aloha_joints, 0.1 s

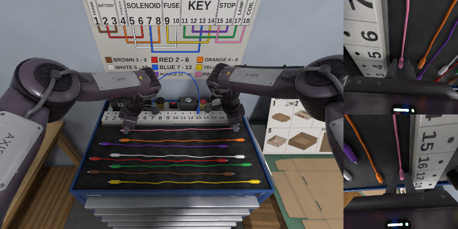R joints 100 12 -136 57 -73 15 -136, 610 -273 22, 0 -38 -93, 100 0 0, 18. L joints 98 3 -135 54 -75 18 -129, 602 197 15, -1 37 -93, -100 -2 0, 18. Torso joints 832. Base. Head 0 46. Camera 138 -1 584, 70 0 -72, 0 -100 0
[1.705, 0.045, -2.356, 0.937, -1.314, 0.320, -2.254, 0.16, 1.740, 0.211, -2.369, 1.000, -1.278, 0.263, -2.378, 0.16, 0.832, 0.000, 0.000, 0.000, 0.002, 0.797]

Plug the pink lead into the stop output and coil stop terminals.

[1.701, 0.044, -2.357, 0.934, -1.312, 0.321, -2.256, 0.16, 1.723, 0.203, -2.374, 0.981, -1.270, 0.264, -2.380, 0.16, 0.832, 0.000, 0.000, 0.000, 0.003, 0.797]
